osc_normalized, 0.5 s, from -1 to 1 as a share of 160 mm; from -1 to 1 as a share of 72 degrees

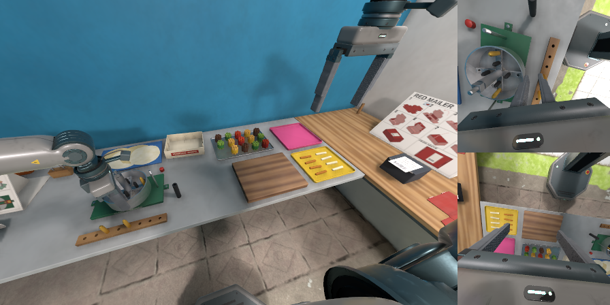R 441 -427 419, 0 0 -100, 0 100 0, 128. L 512 254 104, 1 0 -100, -92 -39 -1, 24. Base. Camera 135 -24 600, 72 -21 -67, -28 -96 0

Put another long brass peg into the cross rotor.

[0.000, 0.000, 0.000, 0.000, 0.000, 0.000, -1.00, -0.174, 0.050, -0.033, 0.003, 0.001, 0.073, 0.62, 0.000, 0.000, 0.000]
